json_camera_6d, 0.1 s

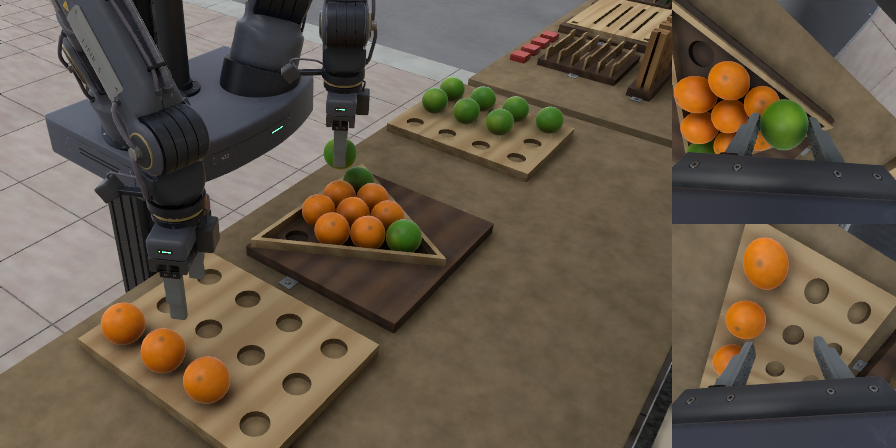R -195 86 891, -4 81 59, 12 -58 81, 70. L 8 -129 1183, -3 81 59, 6 -59 81, 56. Base. Camera 701, 3 -81 -58
{"right": {"position": [-0.195, 0.086, 0.891], "rotation": [-0.992, -0.098, 0.076, 0.119, -0.578, 0.807], "gripper": 0.070}, "left": {"position": [0.008, -0.129, 1.183], "rotation": [-0.998, -0.058, 0.030, 0.058, -0.587, 0.808], "gripper": 0.056}, "base": [0.000, 0.000, 0.000]}

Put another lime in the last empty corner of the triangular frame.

{"right": {"position": [-0.219, 0.113, 0.862], "rotation": [-0.992, -0.099, 0.075, 0.119, -0.575, 0.810], "gripper": 0.070}, "left": {"position": [-0.021, -0.101, 1.140], "rotation": [-0.998, 0.008, -0.067, -0.059, -0.585, 0.809], "gripper": 0.053}, "base": [0.000, 0.000, 0.000]}
